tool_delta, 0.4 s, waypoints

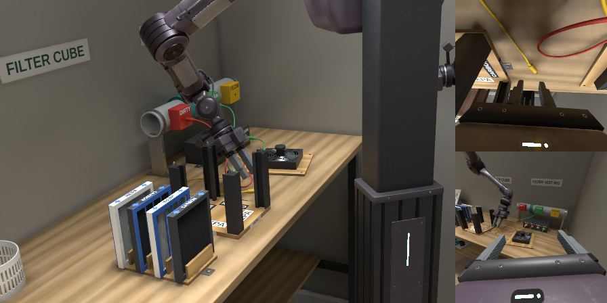R 474 380 1623, -98 7 16, 15 -17 97, 110. L 15 561 1431, 47 82 -32, 56 0 83, 32. Base. Camera 1425, -2 33 94, 100 8 0

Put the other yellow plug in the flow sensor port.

R500500500500500500500 L525502541490500487500 B500500500
